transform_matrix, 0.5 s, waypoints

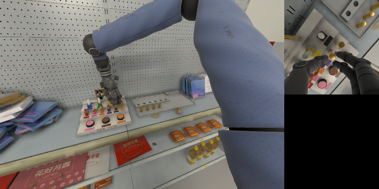R 709 -16 108, -5 -9 -99, -81 -58 10, 17, tips 0 -21 177, 15 24 178, -15 14 176. Base. Head -18 28. Camera 143 -31 451, 84 -27 -47, -31 -95 0
matrix: 0.584 -0.810 -0.053 0.709 -0.811 -0.578 -0.093 -0.016 0.045 0.097 -0.994 0.108; gripper: 0.017; thumb: 0.000 -0.021 0.177; index: 0.015 0.024 0.178; middle: -0.015 0.014 0.176
base: 0.000 0.000 0.000
head: -0.316 0.487

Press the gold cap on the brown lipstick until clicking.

matrix: 0.585 -0.807 -0.087 0.698 -0.811 -0.581 -0.070 -0.033 0.006 0.112 -0.994 0.127; gripper: 0.024; thumb: 0.000 -0.024 0.177; index: 0.015 0.022 0.178; middle: -0.015 0.022 0.178
